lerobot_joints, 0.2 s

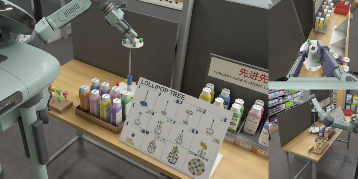R joints -49 108 63 79 51 78 31, 791 -105 373, 21 -70 -68, -96 -28 -1, 24. Torso joints 618. Base. Camera -383 -745 946, 74 39 -55, 49 -87 4
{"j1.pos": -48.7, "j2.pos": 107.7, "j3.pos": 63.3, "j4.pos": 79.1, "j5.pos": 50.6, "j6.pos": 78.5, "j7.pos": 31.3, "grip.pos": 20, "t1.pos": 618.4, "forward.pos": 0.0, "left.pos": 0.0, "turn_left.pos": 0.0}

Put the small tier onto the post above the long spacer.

{"j1.pos": -49.9, "j2.pos": 106.1, "j3.pos": 63.7, "j4.pos": 80.5, "j5.pos": 51.2, "j6.pos": 78.1, "j7.pos": 32.2, "grip.pos": 12, "t1.pos": 618.4, "forward.pos": -0.1, "left.pos": 0.0, "turn_left.pos": 0.0}
